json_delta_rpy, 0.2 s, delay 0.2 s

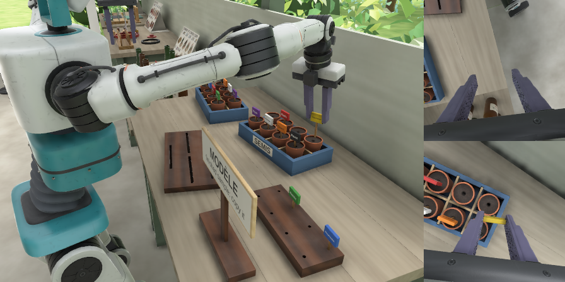R 659 -291 168, 23 3 -97, 16 -99 1, 39. L 340 351 323, 0 0 -100, -93 37 0, 65. Base. Camera -71 -824 563, 49 73 -49, 82 -57 -2

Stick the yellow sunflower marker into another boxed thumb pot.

{"right": {"position": {"x": 5.9, "y": 5.6, "z": -5.1}, "rotation": {"roll": 0.2, "pitch": -0.1, "yaw": -5.6}, "grip": 0.00}}
